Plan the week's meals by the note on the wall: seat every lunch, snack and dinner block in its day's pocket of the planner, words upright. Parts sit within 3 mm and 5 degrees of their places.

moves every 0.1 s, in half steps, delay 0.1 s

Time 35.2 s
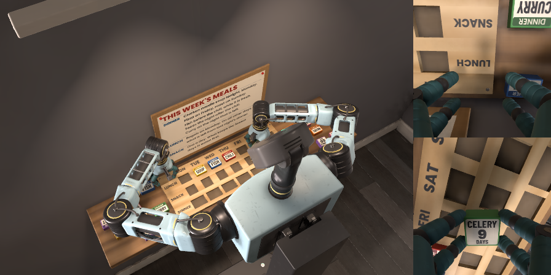C555 R545845482503600497585496448036t519474630i519526631m481526631r481474631e618787474 L444845445500600502413501450054t519535631i519465631m481465631r481535631e428778368

R430500441495392503500 L371500447
R429502444496392505500 L372504448
R432508449496398505500 L379512451501498502500
R437514456496406505500 L390522458
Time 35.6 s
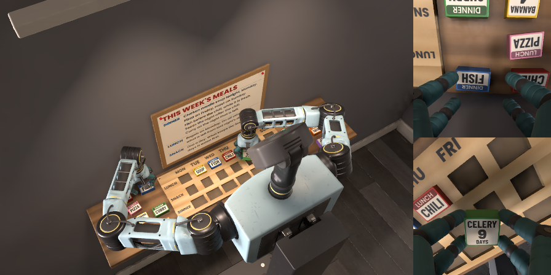C555 R533846472504600497600497508036t519474630i519526631m481526631r481474631e606789476 L422845437500600502414501449054t519535631i519465631m481465631r481535631e427776359

R451524466497428502500 L416536467
R467528476499450503500 L441542477
R484522487499472503500 L470534487501500504500
hold
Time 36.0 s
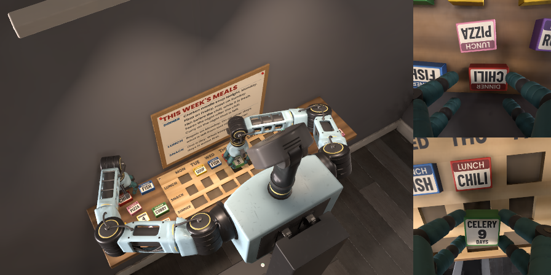C555 R524850467504600497589498546036t519474630i519526631m481526631r481474631e598791476 L408851432500600503414501449054t519535631i519465631m481465631r481535631e427778358

hold
hold
hold
hold
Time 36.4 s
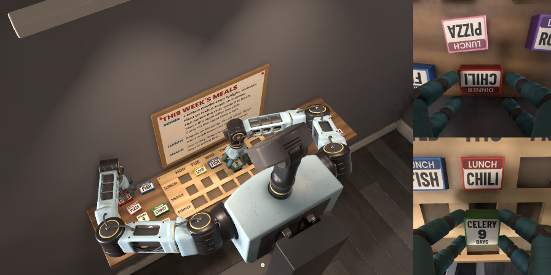C555 R524851466503600497587499550036t519474630i519526631m481526631r481474631e598791476 L407853431498600503414500449054t519535631i519465631m481465631r481535631e427778358

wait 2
R506500501 L506496501
L507496500
R506500501
L504498499
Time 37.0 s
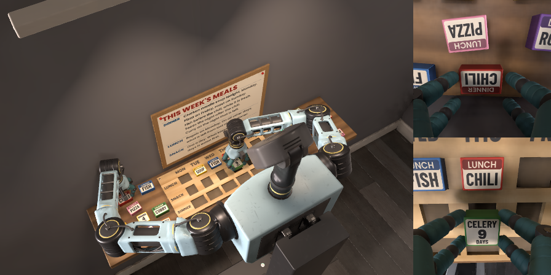C555 R524851467503600497587499549036t519474630i519526631m481526631r481474631e599791476 L407853431498600503414500449054t519535631i519465631m481465631r481535631e427778358

hold
hold
Lt500507500i500494500m500494500r500507500
hold
hold
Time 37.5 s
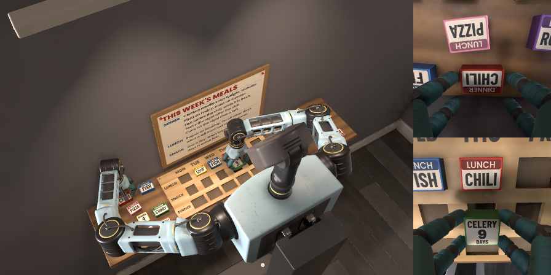C555 R524851467503600497587499549036t519474630i519526631m481526631r481474631e599791476 L408853431498600503414500449062t519540631i519461631m481461631r481539631e427778358

hold
R503502501 L503502498
R503510501 L503510498
R503520501500498500500 L505518497500498500500
R502524499 L505522497
